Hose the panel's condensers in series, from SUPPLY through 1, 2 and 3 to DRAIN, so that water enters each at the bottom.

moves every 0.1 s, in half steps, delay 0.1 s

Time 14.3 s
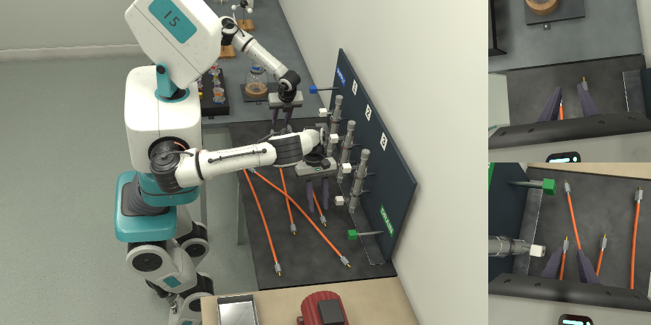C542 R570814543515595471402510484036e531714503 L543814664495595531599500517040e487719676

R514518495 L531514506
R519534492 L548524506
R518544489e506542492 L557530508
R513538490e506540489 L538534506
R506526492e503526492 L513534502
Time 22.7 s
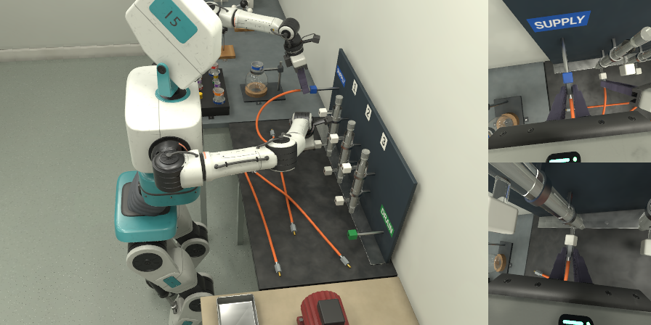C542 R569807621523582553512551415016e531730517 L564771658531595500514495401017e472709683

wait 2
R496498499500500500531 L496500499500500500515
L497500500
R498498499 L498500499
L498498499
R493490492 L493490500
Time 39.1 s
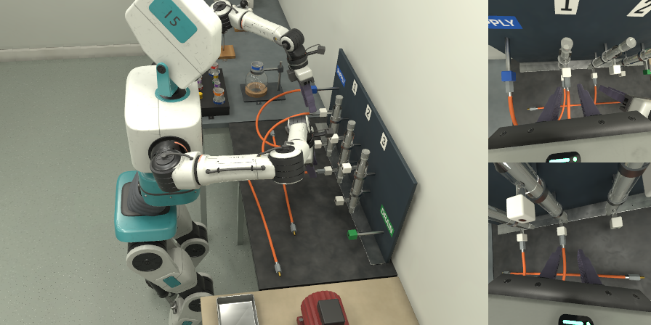C542 R566798575531592524487529405040e531713488 L565764619533594490520483404040e484702673

R464496465492538507500 L486502479502488501500
R465496466492536507500 L487504478502488501500
R465498466492536507500 L487504478502488501500
R466498465492536507500 L488504479502488501500
R469498464492536507500 L487506480499488502500
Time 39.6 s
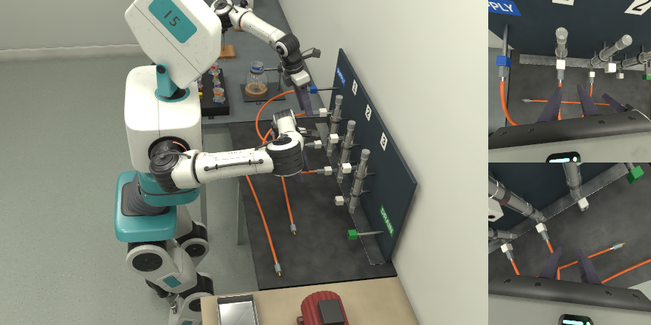C542 R556797565531595507453522414040e530708490 L561763612533594496532485406040e486699669

R470500463494536505500e494482508 L486506479499488502500
R473502462494536505500e495486506 L487506478502488501500
R478506459492536507500 L488506476502488501500
R482508457492536507500 L490506477500486503500
R488512456491536506500 L488508479500486503500
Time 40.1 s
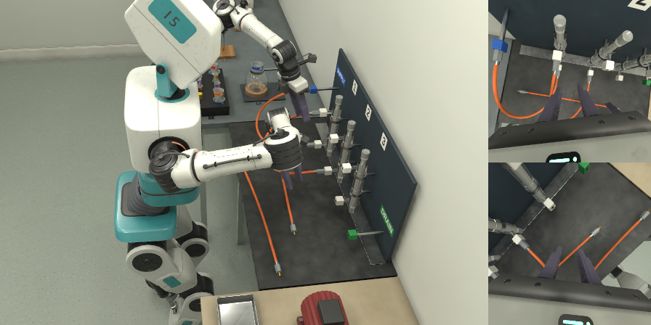C542 R549797556526596493429514432040e529705491 L557765607532595500541486410040e489697665

R494516455492536504500 L488508479502486501500
R499520454494536505500 L487508478502486501500
R506524452494538505500 L488508476502486501500e512484474
R508530456492536507500 L486508475502484501500
R507534460494534505500 L486510475500484503500
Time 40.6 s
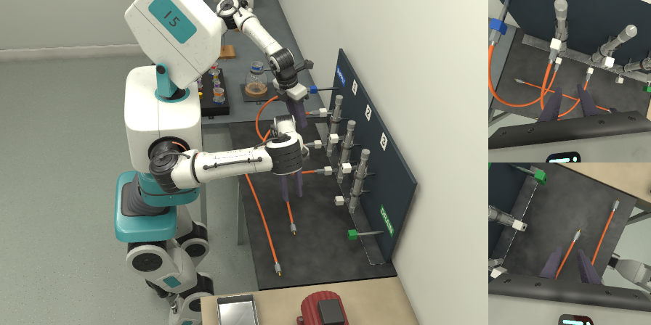C542 R547802542515596477407506463040e529707489 L554767601530595506554488417040e492694659

R504540468494532505500 L488512476500484503500
R502542477495528504500 L490510477500484500500
R502538484496518502500 L492510481500486500500
R501530488497510500500 L492508487502490501500
R502518494 L496504492
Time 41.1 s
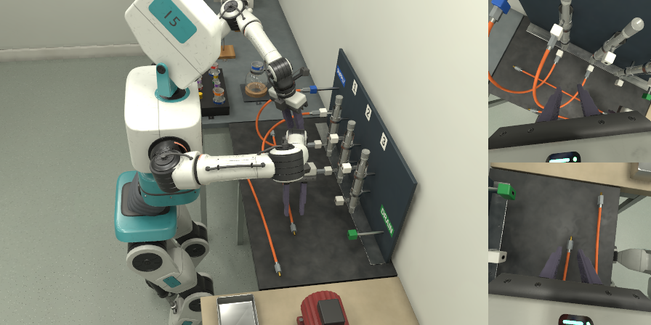C542 R548812534503595470401500489040e531714489 L551770594528595511566489426040e496692652

hold
hold
hold
R501518496 L500500500
R500536490
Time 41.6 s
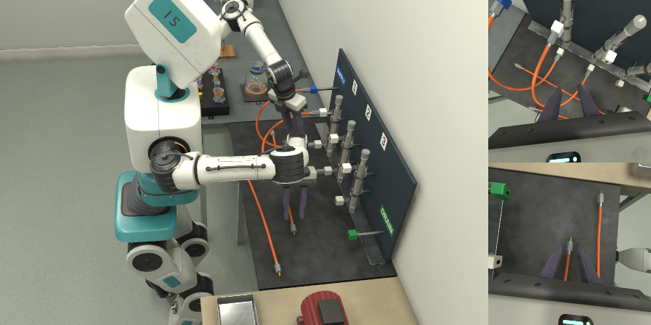C542 R548815534503595469400500491040e532716490 L550770593527596512568490427040e497691650

R500542487
R501538488
R502528491
R502518494
R501510498
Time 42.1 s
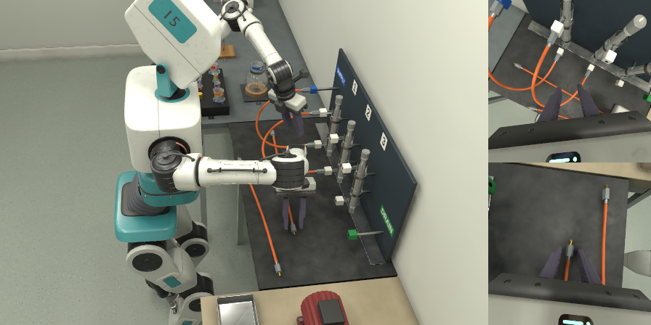C542 R549824531503595469400500491040e532721489 L550770593527596512568490427040e497691650

hold
hold
R500502500500500500460
hold
hold
hold
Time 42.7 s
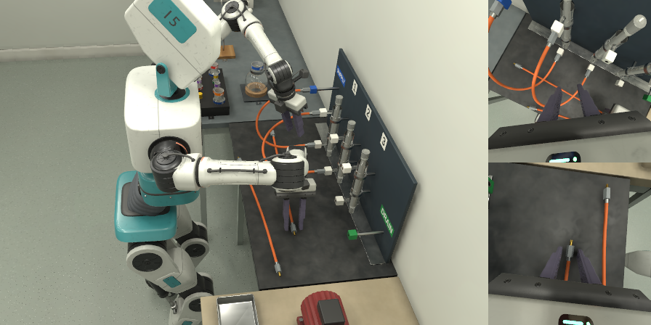C542 R549825531503595469400500491038e532722489 L550770593527596512568490427040e497691650

hold
hold
hold
hold
R502488484e496484485 L496506489499492502500
R505472466e492472467 L490514477500484503500
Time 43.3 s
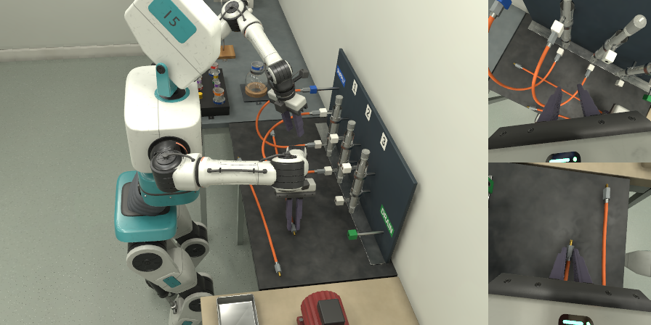C542 R548825531503595469400500491017e532722489 L550770593527596512568490427040e497691650

R507454448e486464445 L484524465503474502500
R506442432e479458432 L481532456503466502500
R508438426 L482538454502464504500
R508438423 L485542456502464504500
R509440422 L489548462503464502500
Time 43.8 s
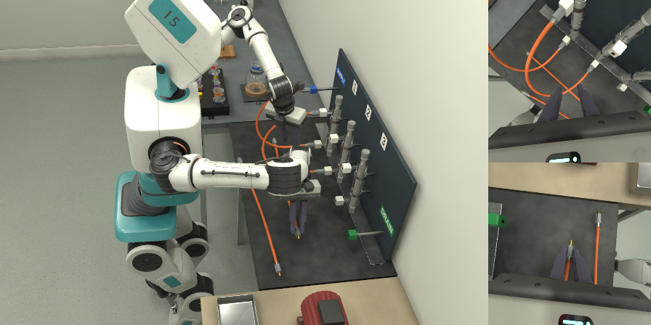C542 R550812516504595470400501490017e527712474 L546777584520596520584493447040e503692637

R508444419 L494552465503466502500
R509450414e454498418 L497556470500466503500
R508454409 L501560476500464503500
R511458406 L504564478503466502500
R512460404 L503564480503468502500e517542450
